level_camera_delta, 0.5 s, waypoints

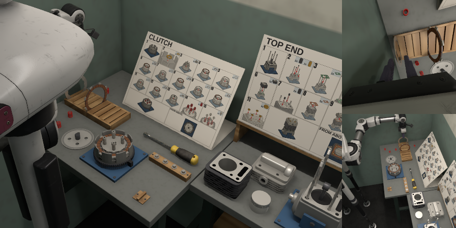R -316 707 1202, -5 100 4, 79 7 -60, 28. Base. Camera 1643, 4 59 80, 100 -6 0

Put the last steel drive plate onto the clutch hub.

R496525499500500500500 B500500500
